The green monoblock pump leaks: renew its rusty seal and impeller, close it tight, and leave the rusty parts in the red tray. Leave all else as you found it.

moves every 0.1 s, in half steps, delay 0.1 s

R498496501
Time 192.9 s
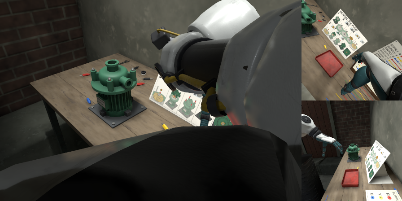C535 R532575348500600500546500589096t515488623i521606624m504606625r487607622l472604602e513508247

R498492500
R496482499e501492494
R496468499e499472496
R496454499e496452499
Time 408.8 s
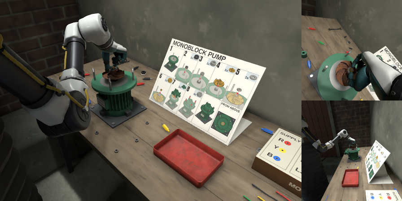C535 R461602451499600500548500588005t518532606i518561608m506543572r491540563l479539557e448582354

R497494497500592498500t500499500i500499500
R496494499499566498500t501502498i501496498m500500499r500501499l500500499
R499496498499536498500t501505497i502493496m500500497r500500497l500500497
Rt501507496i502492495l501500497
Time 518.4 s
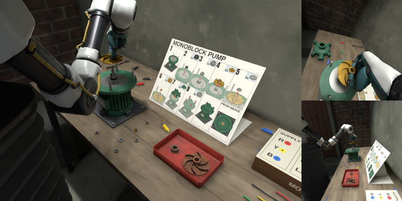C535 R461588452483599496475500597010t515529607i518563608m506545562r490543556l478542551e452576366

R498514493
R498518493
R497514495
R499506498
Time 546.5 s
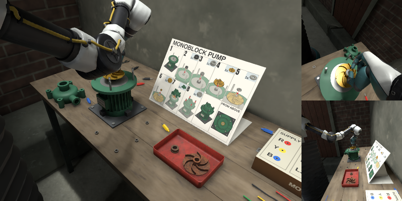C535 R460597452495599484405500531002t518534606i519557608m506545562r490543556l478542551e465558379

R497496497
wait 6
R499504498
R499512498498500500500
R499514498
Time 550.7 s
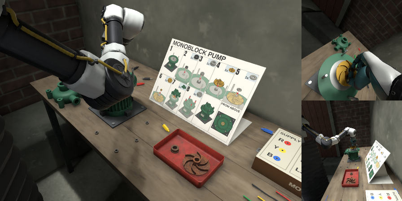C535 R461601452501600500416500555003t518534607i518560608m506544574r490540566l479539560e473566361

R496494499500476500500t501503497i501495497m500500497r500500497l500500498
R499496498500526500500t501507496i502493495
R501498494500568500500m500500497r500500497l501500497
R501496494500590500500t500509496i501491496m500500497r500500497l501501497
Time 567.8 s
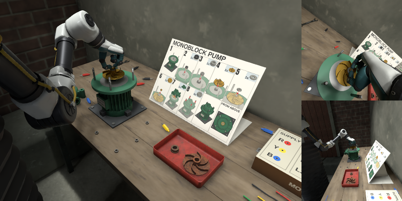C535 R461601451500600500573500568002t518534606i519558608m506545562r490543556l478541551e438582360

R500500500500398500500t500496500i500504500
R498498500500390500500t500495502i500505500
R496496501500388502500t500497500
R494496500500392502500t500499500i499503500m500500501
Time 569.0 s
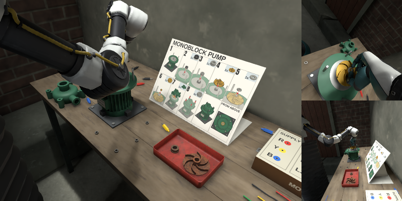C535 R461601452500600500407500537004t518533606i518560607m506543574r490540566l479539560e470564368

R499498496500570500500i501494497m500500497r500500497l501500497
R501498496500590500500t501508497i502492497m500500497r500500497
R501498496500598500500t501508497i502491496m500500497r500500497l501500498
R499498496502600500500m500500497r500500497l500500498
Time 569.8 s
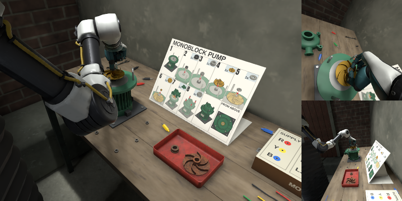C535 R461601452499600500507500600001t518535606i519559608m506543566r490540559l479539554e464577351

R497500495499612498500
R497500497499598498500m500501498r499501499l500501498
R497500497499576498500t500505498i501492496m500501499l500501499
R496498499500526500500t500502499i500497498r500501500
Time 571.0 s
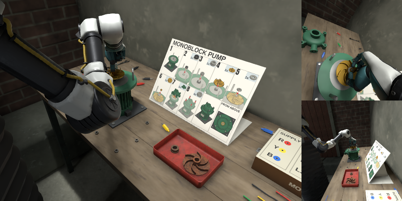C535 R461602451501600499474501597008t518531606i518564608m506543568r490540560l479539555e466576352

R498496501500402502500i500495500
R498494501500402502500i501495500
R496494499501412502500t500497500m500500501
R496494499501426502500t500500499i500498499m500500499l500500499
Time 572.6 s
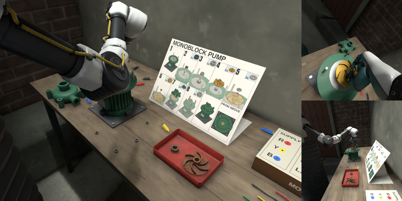C535 R461602452500600501411500546002t518534605i518559607m506544564r490541557l479540552e471564367

R499508498500544502500t501512494i502488493m500501499r500501499l500501499
R499508498498544501500t501513494i502487493l500501499
R499508498498542500500t502514493i503486492
R499508498500542500500r499501499
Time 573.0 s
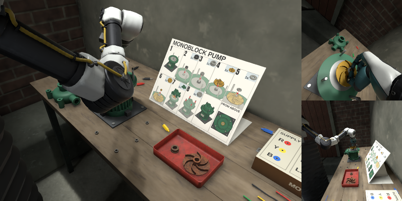C535 R461602452500600500430500571002t518535605i521559607m506545563r490542556l478542551e473567359

R497508497500544500500i500486492
R499508498498544500500
R500508500498544500500
R500508500500544500500
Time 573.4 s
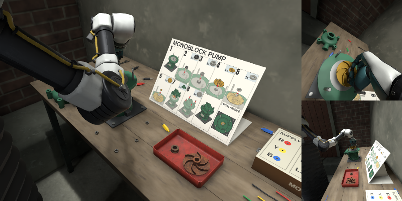C535 R461602452500600500455500589002t517535605i519559607m506545563r490543556l478542551e472571354

R500508498500544500500
R500508498498544500500
R500508498498544500500
R500508498498544500500
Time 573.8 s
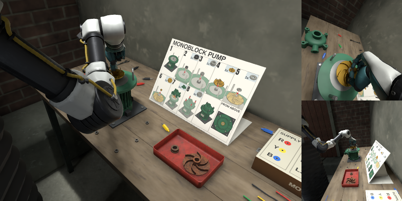C535 R461602452500600501485499599002t517535605i519559607m506545563r490543556l478542551e468575351

R500508498498544500500
R500508498498544500500
R500508498498544500500
R501508496498544500500
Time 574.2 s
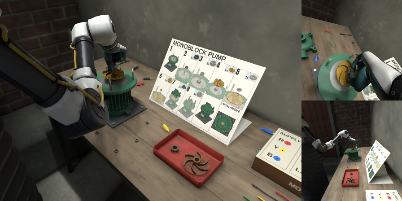C535 R461602452500600501516499599002t517535605i519559607m506545563r490543556l478542551e459579351

R501508496498544500500
R501508496498544500500
R501508496498544500500
R501508496498544500500
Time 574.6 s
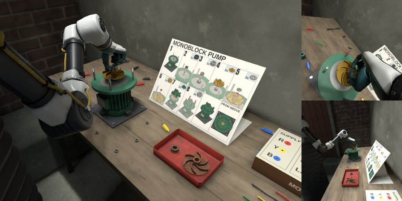C535 R461602451499600501546499589002t517535605i519559607m506545563r490543556l478542551e450582354

R501508496498544500500
R501508496498544500500
R501508496498544500500
R501508496498532500500
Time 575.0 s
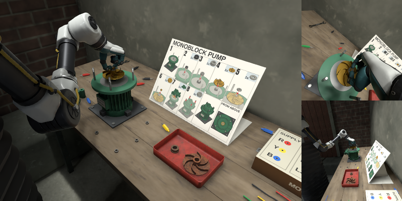C535 R461602451500600501571499571002t517535605i519559607m506545563r490543556l478542551e441583358

hold
hold
R501500496498490500500t503512494i502486492
R501494496498480500500t501506498i501494497
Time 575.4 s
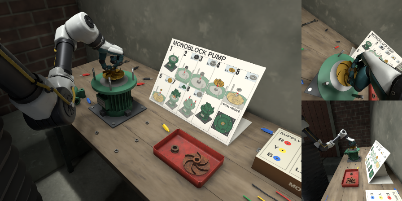C535 R461602451500600501577499564002t517535605i519559607m506545563r490543556l478542551e438582360

R499494498498474500500t499500500i499501500
R499494498498468500500t498497501i497503500
R499496498500450500500t498496501i498504500
R498496500500432500500i499503500
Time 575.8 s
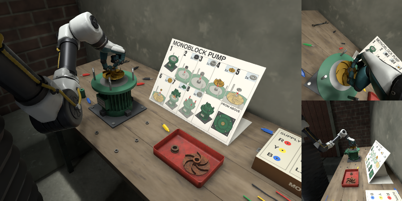C535 R461602451500600500561500579005t517533606i519560607m506545563r490543556l478542551e442583358

R498496500500420500500t500499500i499503500m500499504r500498504l501498502
R498496500502416500500t501499500m500498507r500499503l500499503
R498496500501418502500m500498507r500498507l501498506
R498494501501422502500m500500506l500499504
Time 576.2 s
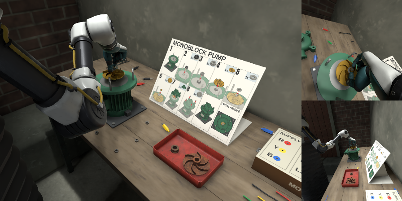C535 R461602451501600500508500600008t517530606i518564607m506543568r490542559l478541553e458580352

R496494501500430500500m500500505r500500504
R496494501502440500500r500500502l500500502
R496496501501464502500r500500502
R498496500
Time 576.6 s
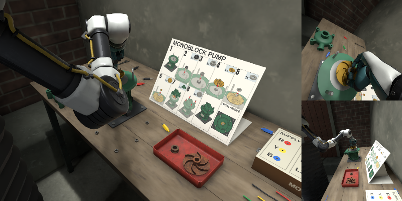C535 R461602452501600500461500592008t517530606i518564607m506543574r490541564l478539558e470573352

Rr500500502l501500501
hold
Rt500505500i500496500
Rl500500501
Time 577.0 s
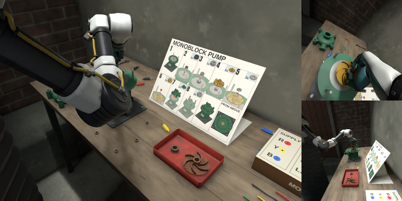C535 R461601452500600500459500591008t517530606i518564607m506543574r490541566l479539559e472572353

Ri500496500
Ri500495500
Rt500499500
Rt500500499i500498499r500500499
Rt501507496i502492495m500500498r500500497l501500498
Rt502514492i503487491m500500497
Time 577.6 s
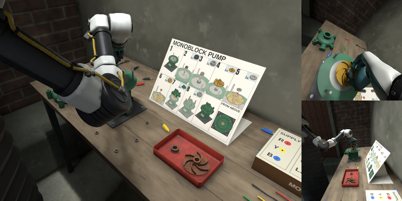C535 R461601452500600500460500591002t517534606i518559608m506543574r490541566l478539560e472571353

Rt502515491i503485490m500500497r500500497l501500497
R499500498500506500500t502517491i503483490m500500497r500500497
R498504500500514500500m500500497l501500497
R499508498500526500500m500500497r500500497
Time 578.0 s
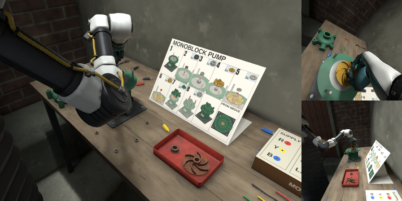C535 R461602452500600500461500592001t518534606i519558608m507543570r490540563l479539557e472572353

R499510498498536500500m500500497l500500498
R499512498498542500500m500500497r500501497l500500498
R499512498498542500500
R501512496498542500500m500500497r500501497l500501498
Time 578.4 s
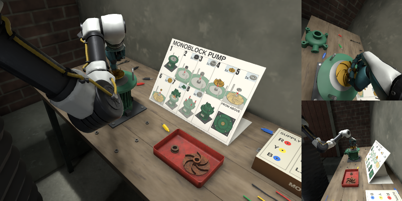C535 R461602452500600501484499599001t516535606i520558608m507543566r490540560l479540554e467575351

R501512496498544500500
R501512496498546500500
R501512496498546500500t506517491m500502499r500501499l500501499
R501512496498544500500
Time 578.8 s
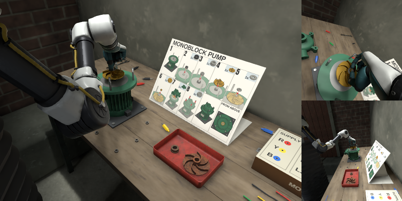C535 R461602452500600501514499599001t514535606i520558608m507543563r490541557l479540552e458580352

R501512496496542499500
R501512496496534499500
R501512496498524500500
R501512496498516500500
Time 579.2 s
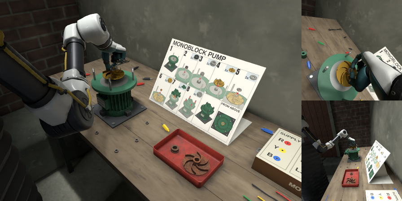C535 R461602452500600501541499591002t513534606i520558608m507545563r490542556l478541551e449582354

R503512497498516501500t508518490r499501499
R503512497498516501500
R503512495498516500500
R501512494498516500500
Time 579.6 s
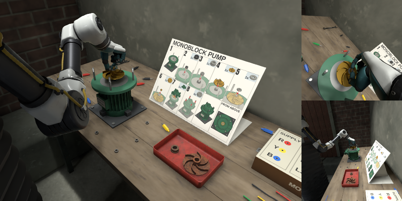C535 R461602452500600501550499586002t513534606i520558608m507545563r490543556l478541551e447582355

R501512494496518499500
R501512494496518499500t510518490
R501510494498516500500
R503510495498516500500
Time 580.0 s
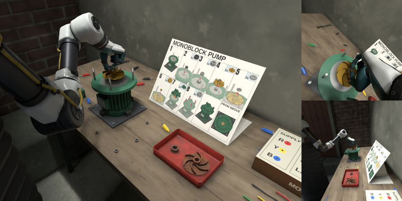C535 R461602452500600501559499580002t513534606i520558608m507545563r489543556l478541551e443583357

R503512495498518500500
R504512493498528500500
R502510492498536501500
R502510492498528501500
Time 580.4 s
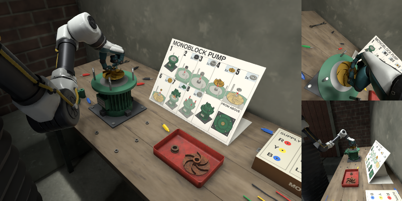C535 R461602452500600501570499572003t516534606i520558607m507545563r489543556l478541551e440583359

hold
Rt497509496i502486492
hold
R497494495500500500500
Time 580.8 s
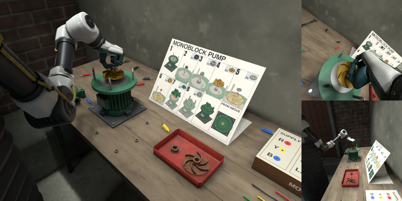C535 R461602453500600501578500563000t523543602i520554606m507545563r489543556l478541551e437582361

R500496494t498510494i503484491
Rt498511493
Rt499512492i503484490
Ri503484490
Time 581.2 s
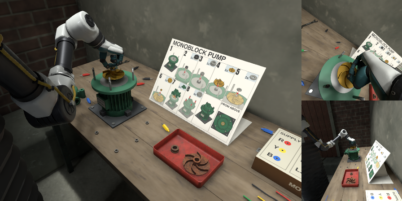C535 R461602453500600501578500563000t521543604i519553607m507545563r489543556l478541551e437582361

Rt498508495i502488493m500499502r500500501l500500501
Rt497498500i500499498m500499506r500499504l501499504
Rt496489502i498510500m500500508r501497507l501498507
Rt496487503i498512501m500500506r500499505
Rt496485504i499510501m500500502l500499504
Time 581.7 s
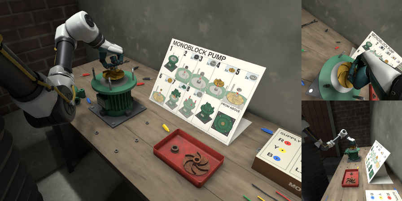C535 R461602453499600501578500563000t521540604i518558607m507544570r490541561l479540556e437582361

Rt495488503m500500502r500500502
Rt498496500i500501500m500499503r500500502
R498498500500498500500r500500502l501500501
R497494497498480500500t501503499i500499500r500500502
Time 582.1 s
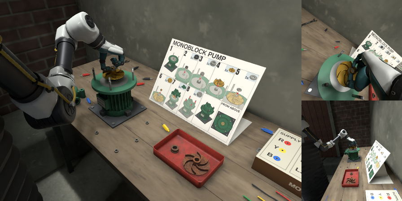C535 R461602452500600501578500563012t516527607i518565608m507544573r490541564l478539559e437582361

R500490492499456498500
R502490492500436498500t501502500
R501492496500422500500
R499494498500414502500
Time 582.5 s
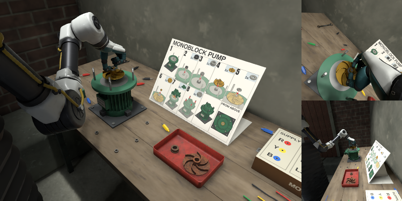C535 R461601451501600500551500586009t517529606i518564608m507543574r490541566l479539560e444583356

R498496500500412502500
R498496501500412500500
R496496501502414500500
R496496499501422502500
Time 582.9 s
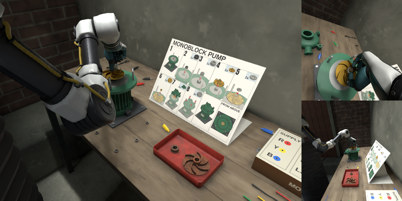C535 R461601452501600500490501599009t518530606i518564608m507543574r490541566l479539560e463577352

R498496500500434502500
R498494501500460502500
R498496501501484502500
hold
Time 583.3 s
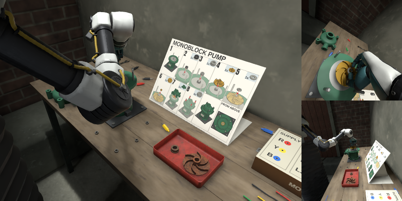C535 R461601452500600500452500588009t518530606i518564608m507543574r490541566l479539560e472571354

R499496498500500500500
hold
hold
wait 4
R498500500500484500500
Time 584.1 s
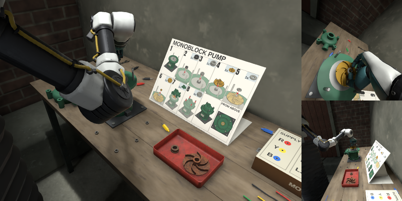C535 R461601452500600500452500588009t518530606i518564608m507543574r490541566l479539560e473570354

R498502500500468500500
R498500500500460500500
R496498499500456500500
R496496499500456500500
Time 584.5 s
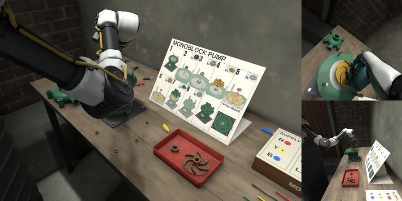C535 R461602452500600500436500577009t518530606i518564608m507543574r490541566l479539560e473568357

R496496499500462500500
R496496499500478500500
hold
hold
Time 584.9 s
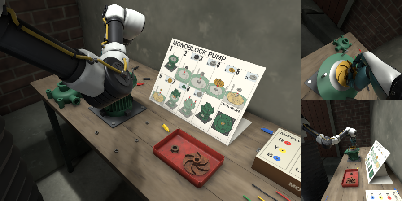C535 R461602452500600500418500558009t518530606i518564608m507543574r490541566l479539560e472566363

hold
R499496498500500500500t500504500i500495500
hold
Ri501495500
Rt500502500i501495500
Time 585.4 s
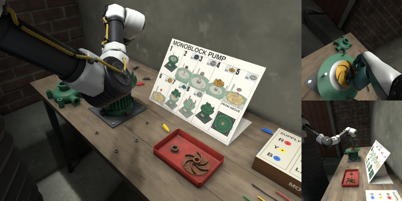C535 R461602452500600500418500557005t518532607i518561608m507543574r490541566l479539560e472566363

Rt500497500i501495500
Rt500500499i500498499
Rt501508495i501493495m500500498r500500498l500500498
Rt502515492i503487491m500500497r500500497l500500497
